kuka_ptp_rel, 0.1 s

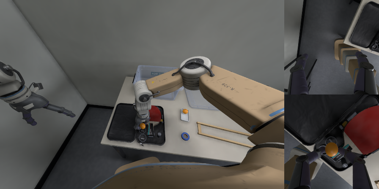R joints 84 3 -113 88 -66 -6 -120, 343 -89 870, -1 0 -100, 41 -91 0, 32, tips 0 -25 146, 0 24 146. L joints 128 37 -127 109 -68 23 -113, 380 301 1082, 0 0 -100, 0 -100 0, 126, tips 0 75 146, 0 -74 147. Torso joints 589. Base. Head -15 48. Camera 94 -19 1456, 65 -17 -74, -26 -97 0

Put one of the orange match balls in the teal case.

R: PTP_REL {A1 -0.80, A2 -0.60, A3 -0.64, A4 -1.05, A5 0.43, A6 -0.52, A7 -0.32}
R: GRIP(17.4)
